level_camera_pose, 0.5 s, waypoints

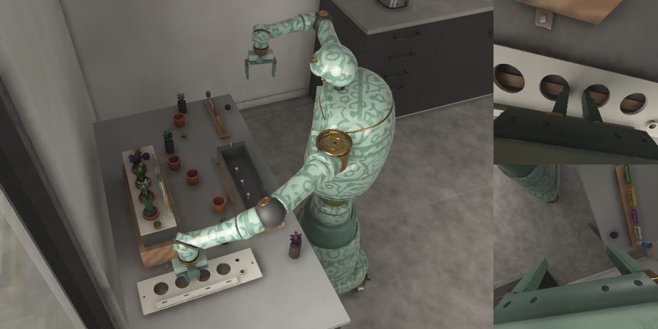R 64 1214 1731, 1 100 0, -99 1 -13, 110. L -186 1407 796, 1 100 0, 94 -1 34, 24. Base. Camera 1438, 0 72 69, 100 0 0
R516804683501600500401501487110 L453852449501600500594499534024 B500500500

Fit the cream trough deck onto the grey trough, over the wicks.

L453807449501600500594499533000
